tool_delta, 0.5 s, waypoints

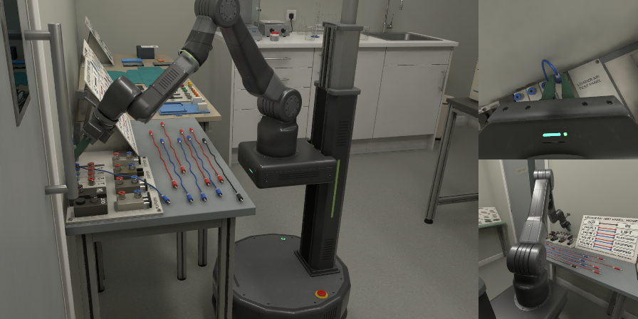R -438 495 1239, -62 78 3, 4 0 100, 11. Base. Camera 590, 1 38 93, 100 -4 0

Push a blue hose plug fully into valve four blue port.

R499502502517501479489 B500500500
